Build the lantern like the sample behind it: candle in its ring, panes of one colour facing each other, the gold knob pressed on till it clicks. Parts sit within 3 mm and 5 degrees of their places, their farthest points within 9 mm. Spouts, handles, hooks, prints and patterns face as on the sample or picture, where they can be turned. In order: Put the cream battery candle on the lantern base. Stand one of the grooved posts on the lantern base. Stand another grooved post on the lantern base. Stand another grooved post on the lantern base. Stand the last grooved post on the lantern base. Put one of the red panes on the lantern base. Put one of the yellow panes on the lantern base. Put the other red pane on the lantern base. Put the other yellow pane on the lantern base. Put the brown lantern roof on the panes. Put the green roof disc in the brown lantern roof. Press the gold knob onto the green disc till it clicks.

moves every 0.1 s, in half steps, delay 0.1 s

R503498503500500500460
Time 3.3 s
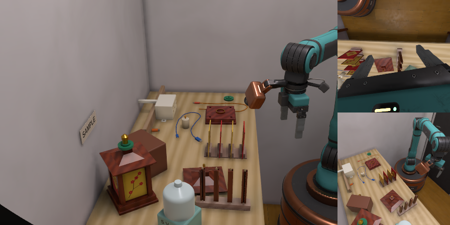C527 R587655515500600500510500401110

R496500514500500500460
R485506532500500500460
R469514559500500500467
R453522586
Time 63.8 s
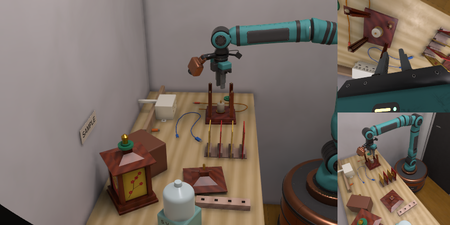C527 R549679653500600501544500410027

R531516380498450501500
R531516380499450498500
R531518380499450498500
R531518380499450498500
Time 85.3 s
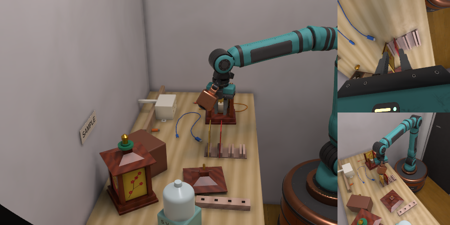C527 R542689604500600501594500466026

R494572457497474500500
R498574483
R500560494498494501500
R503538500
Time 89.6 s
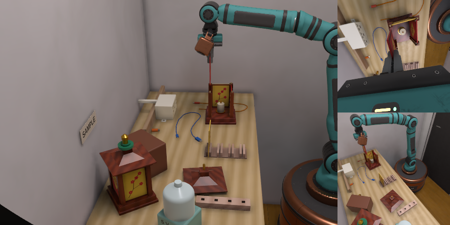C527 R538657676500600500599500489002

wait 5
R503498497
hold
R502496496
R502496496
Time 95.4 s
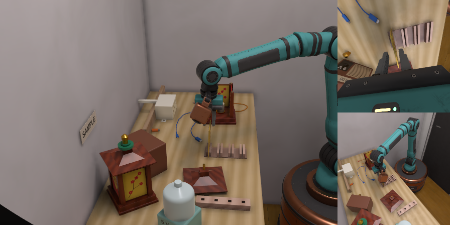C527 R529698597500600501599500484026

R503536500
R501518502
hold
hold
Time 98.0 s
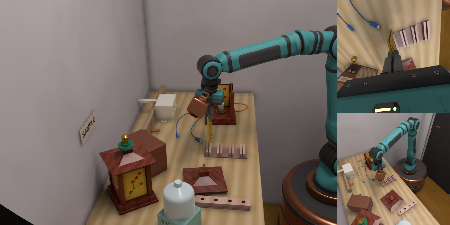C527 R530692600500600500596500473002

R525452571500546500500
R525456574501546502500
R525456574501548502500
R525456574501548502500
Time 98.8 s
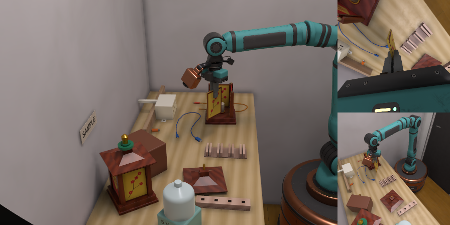C527 R538675625500600500566500425002

R525456574500546500500
R525456574501546502500
R525456574503546500500
R525456574503546500500
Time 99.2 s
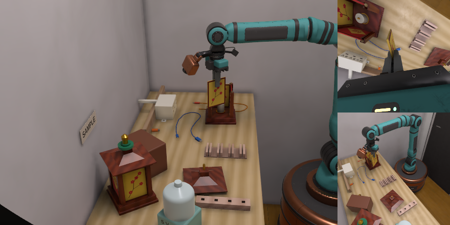C527 R542669637500600499543499410002

R525456574502546499500
R525458574500548500500
R526462575500548500500
R526470573500546500500
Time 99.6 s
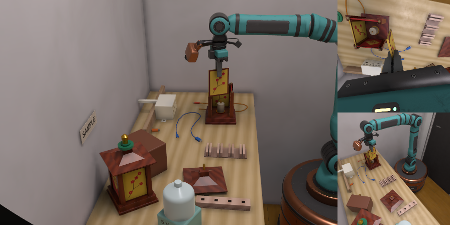C527 R546662650500600500517500402002

R521488561502538499500
R517504544502530499500
R511512525503520500500
hold
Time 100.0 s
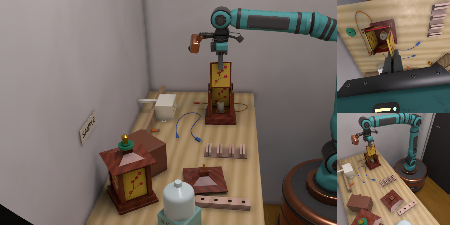C527 R549659661501600500493500400002

hold
R502498499500500500500
hold
hold
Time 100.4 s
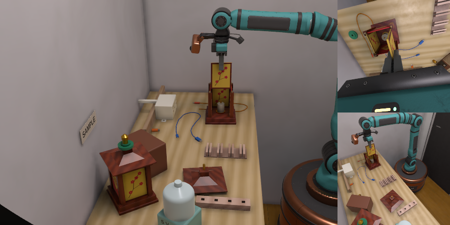C527 R550660662500600500489500401002

R504502499
R504508499
R503512497
R502516499
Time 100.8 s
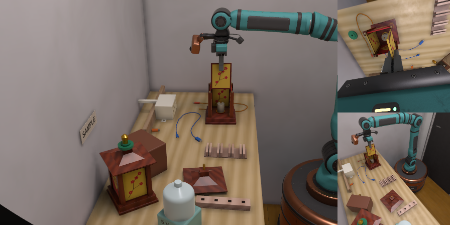C527 R550661662500600500489500401002

R502520499
R502526499
R502538499
R502550499
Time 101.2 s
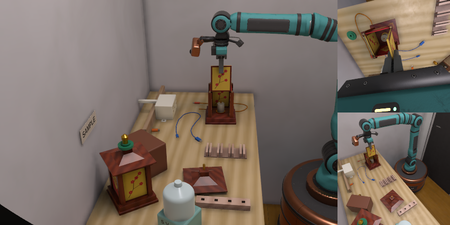C527 R550664662500600500489500401002

R503568500
R503582500
R503594500
R503598500
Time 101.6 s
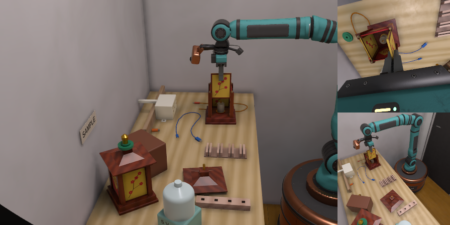C527 R550675662500600500489500401002

R503594500
R503584500
R503568500
R503552500
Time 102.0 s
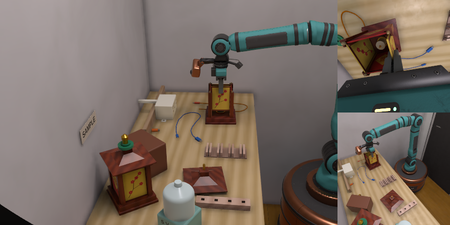C527 R550691662501600500489500401002

R503530500
hold
hold
hold
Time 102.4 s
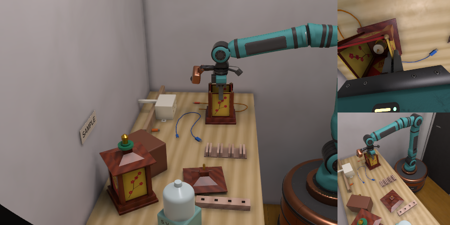C527 R550698662500600500489500401002

R500498500500500500524
R500496500
R502492499
R503484500
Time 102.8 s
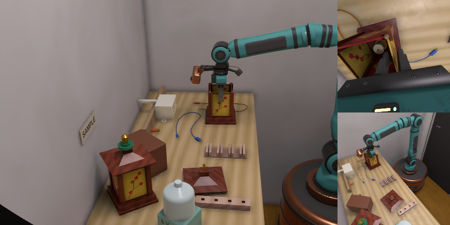C527 R550698662500600500489500401025

R503468500
R502446499
R499420487500504500500
R496404471502510499527
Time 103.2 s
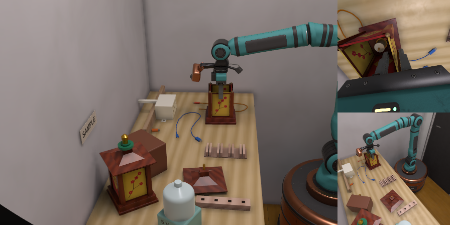C527 R550694662500600500489500401026

R486422435502524499500
R475454399500536500500
R469490373500544500500
R467510362500546500500
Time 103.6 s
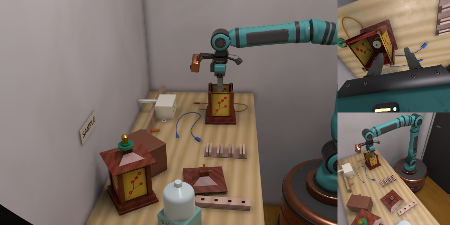C527 R548681654500600500478500402053

R467520359500548500500
R467524359500548500500
R467524359498548501500
R467524359498548501500
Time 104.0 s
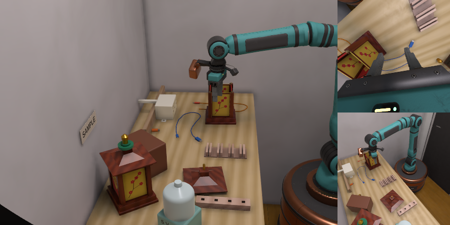C527 R542684631501600501453501412053

R468522360498548501500
R467524362500548500500
R467524362500548500500
R465524360498548501500
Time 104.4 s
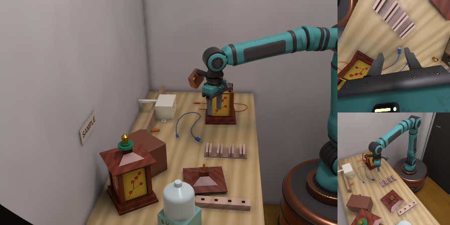C527 R537688611500600501433501426053

R467524362498548501500
R467524362498548501500
R467522362498548501500
R467524362497548500500
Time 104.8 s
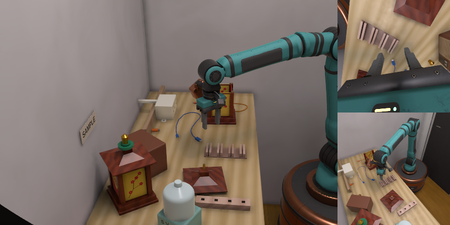C527 R530692585500600501413500450053

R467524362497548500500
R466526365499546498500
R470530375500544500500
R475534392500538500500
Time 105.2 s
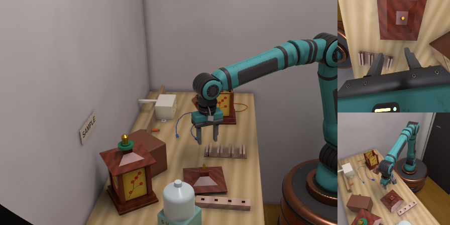C527 R524697562500600500403500476053

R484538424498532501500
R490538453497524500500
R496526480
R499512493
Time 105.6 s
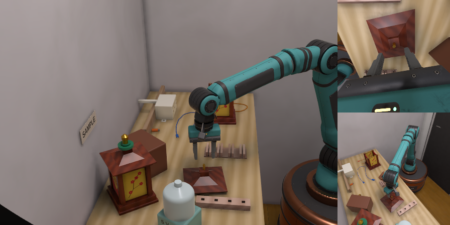C527 R520703546500600501400500496053

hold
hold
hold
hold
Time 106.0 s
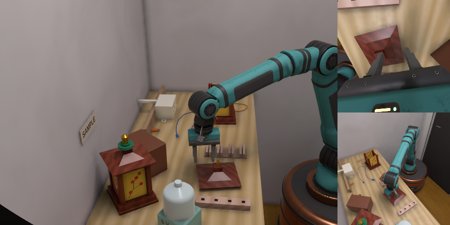C527 R520705545500600500400500498053

hold
R505480503
R512466508
R536458517
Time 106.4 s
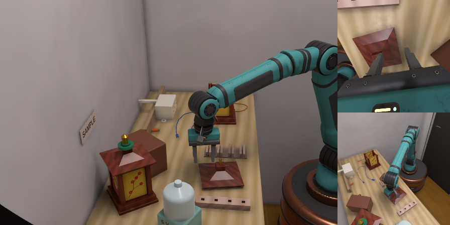C527 R520705545500600500400500498053

R559468528
R572488533
R567510531
R547526523500498500500
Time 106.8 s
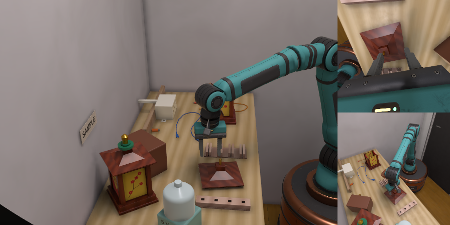C527 R528700549500600500400500498053

R529532515
R514524509
hold
R503500503
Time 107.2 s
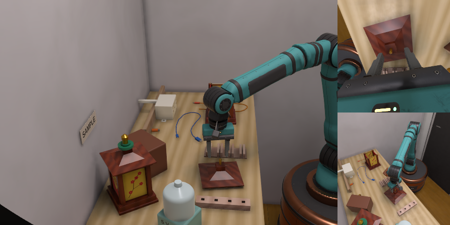C527 R534705551500600500400500497053

hold
hold
R511504506
R519512510
R519528510
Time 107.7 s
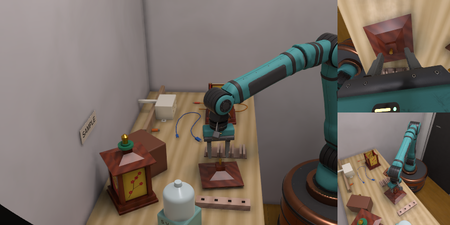C527 R534706552500600500400500497053

R512540505
R505550503
R503552503
R503544503
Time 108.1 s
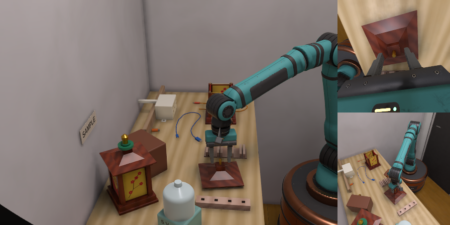C527 R536712552500600500400500497053

R503534503
R501520502
R501508502
hold
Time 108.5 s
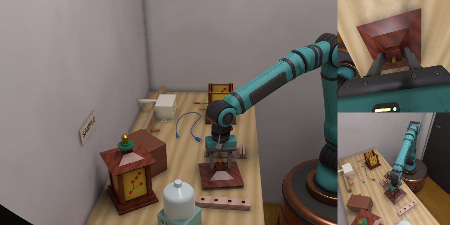C527 R536719553500600500400500497053

R501498502500500500460
R501496502500500500460
R501496502500500500460
R501496502500500500467
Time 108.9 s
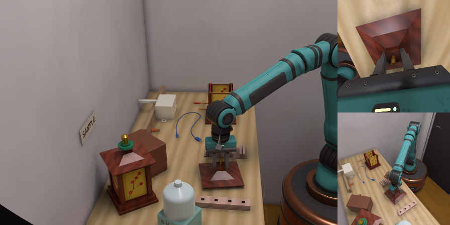C527 R536719553500600500400500497033

hold
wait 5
R502474506500496500500
R503450513500492500500
R506422537500482500500
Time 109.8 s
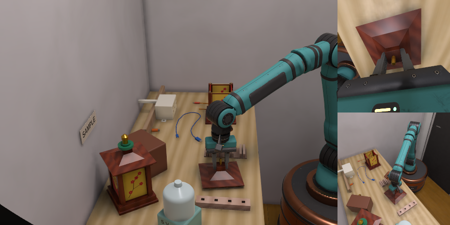C527 R536719553500600500400500497033

R509402562498472501500
R512402590498466501500
R514410607498462501500
R516422622501460502500
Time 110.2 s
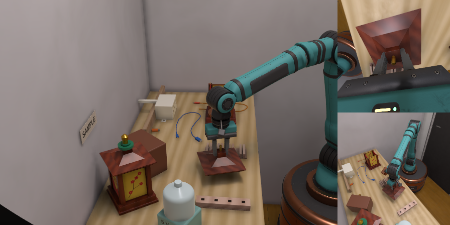C527 R537705561500600500401500484033

R516430627501460502500
R518436630501460502500
R518438630500460500500
R518440630500460500500
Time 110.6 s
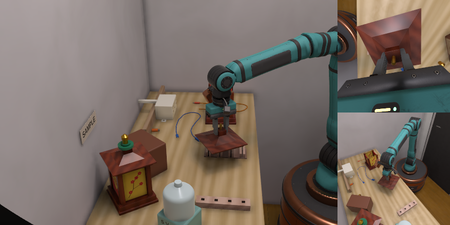C527 R540694581500600500408500461033

R517438632500460500500
R517440632500460500500
R518438633500460500500
R517440632500460500500
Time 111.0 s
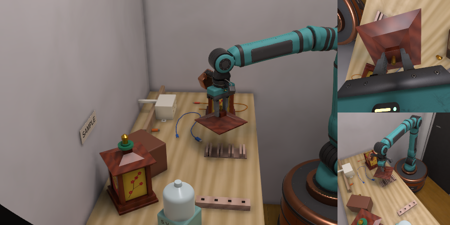C527 R542684602500600499419500441033

R517438632501460502500
R517438632501460502500
R518438630501460502500
R520440632500460500500
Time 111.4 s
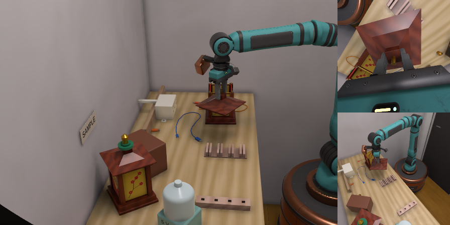C527 R545675624500600500435500424033

R520442632500460500500
R517446634500460500500
R517454634501460502500
R516468637501460502500
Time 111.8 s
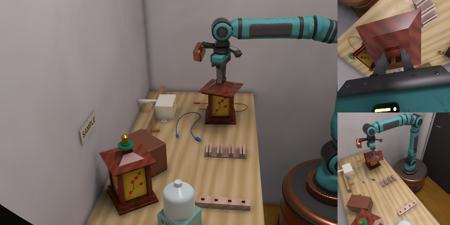C527 R548667643500600499452500412033

R519488635501462502500
R516518616500464500500
R512544590500468500500
R508556554502474499500
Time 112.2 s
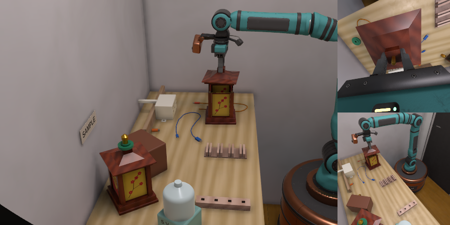C527 R551663668500600499476499403033

R505554527502480499500
R502534509
hold
hold
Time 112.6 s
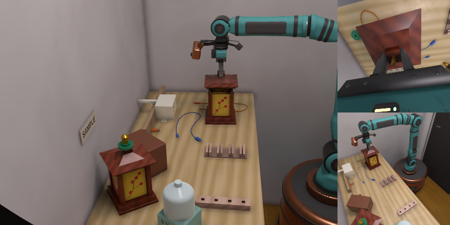C527 R551673675501600500489500401033

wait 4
R503496497
hold
hold
R503494497
hold
hold
R503500497
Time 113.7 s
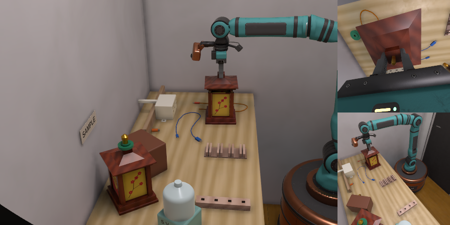C527 R551674675501600500489500401033

R502506496
R502510496
R502512499
R502512499
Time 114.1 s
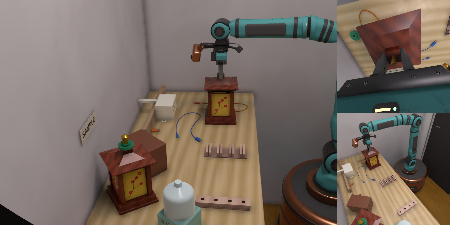C527 R551675674501600500489500401033

R503514500
R502516499
R502518499
R502514499
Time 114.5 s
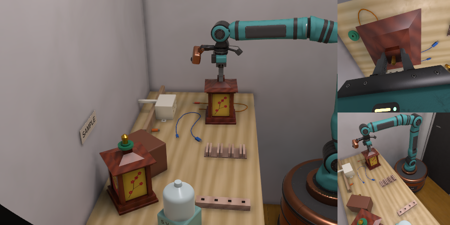C527 R551678675500600500489500401033

hold
hold
hold
R502502499
R502498499499500498521
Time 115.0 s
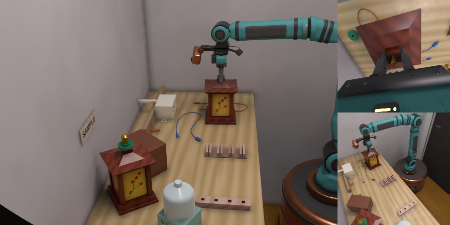C527 R551678675500600500489500401033

R503496500
R504492499
R504490499
R503486497
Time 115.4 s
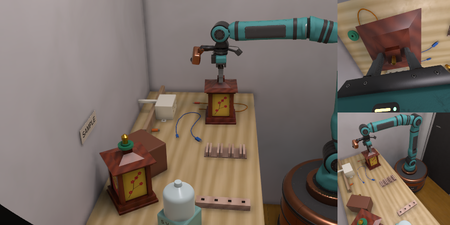C527 R551678675500600500489500401054

R502472499
R503450500
R505422509
R511406522500500500518
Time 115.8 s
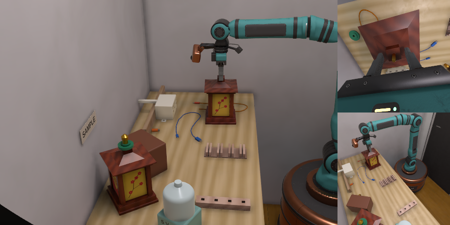C527 R551675675501600500489500401054

R520418557501498502500
R532446591
R539478617500496500500
R544502626
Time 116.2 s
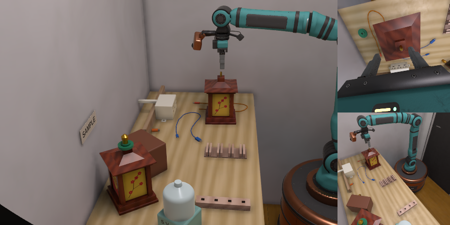C527 R554661682500600500490500401072

R541528623500496500500
R542554615502496499500
R537580600502496499500
R533600586502496499500
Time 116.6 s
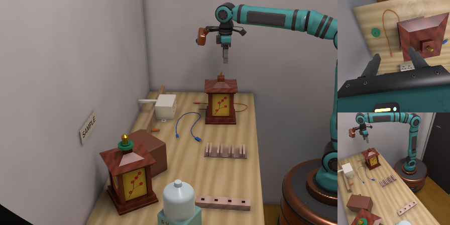C527 R560665703500600499492499400072

R527614570501496502500
R523620557501496502500
R522626547501496502500
R520628541
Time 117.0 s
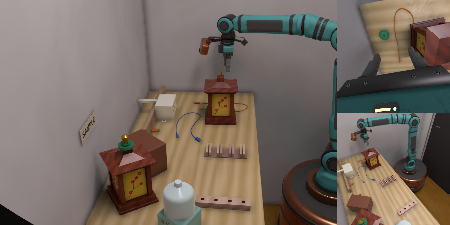C527 R564680715500600499494499400072

R518630535502496499500
R515630529
R514622525500496500500
R511608519501496502500
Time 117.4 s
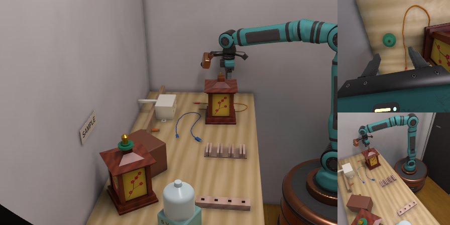C527 R568705723501600500496500400072

R510584515
R506560510
R504534505
hold
